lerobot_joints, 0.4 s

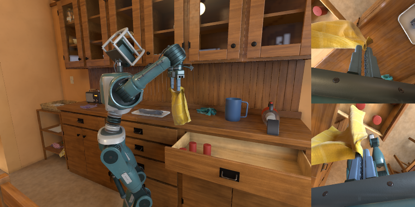R joints 128 28 -101 101 -56 91 73, 394 -81 469, 1 0 -100, -5 -100 0, 2. L joints 113 30 -85 99 113 -103 67, 409 95 466, 0 0 -100, 11 99 0, 7. Torso joints 437. Base. Camera 8 -1129 599, 21 96 -20, 97 -22 -3
{"right_j1.pos": 128.4, "right_j2.pos": 28.0, "right_j3.pos": -101.5, "right_j4.pos": 101.2, "right_j5.pos": -56.1, "right_j6.pos": 91.2, "right_j7.pos": 72.8, "right_grip.pos": 2, "left_j1.pos": 113.3, "left_j2.pos": 30.1, "left_j3.pos": -84.6, "left_j4.pos": 99.3, "left_j5.pos": 113.2, "left_j6.pos": -103.0, "left_j7.pos": 66.8, "left_grip.pos": 7, "t1.pos": 437.2, "forward.pos": 0.0, "left.pos": 0.0, "turn_left.pos": 0.0}

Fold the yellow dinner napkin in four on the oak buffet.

{"right_j1.pos": 128.0, "right_j2.pos": 27.9, "right_j3.pos": -101.5, "right_j4.pos": 101.1, "right_j5.pos": -56.5, "right_j6.pos": 91.1, "right_j7.pos": 72.7, "right_grip.pos": 0, "left_j1.pos": 113.2, "left_j2.pos": 30.2, "left_j3.pos": -84.5, "left_j4.pos": 99.5, "left_j5.pos": 113.0, "left_j6.pos": -102.9, "left_j7.pos": 66.9, "left_grip.pos": 6, "t1.pos": 438.4, "forward.pos": 0.0, "left.pos": 0.2, "turn_left.pos": 0.0}
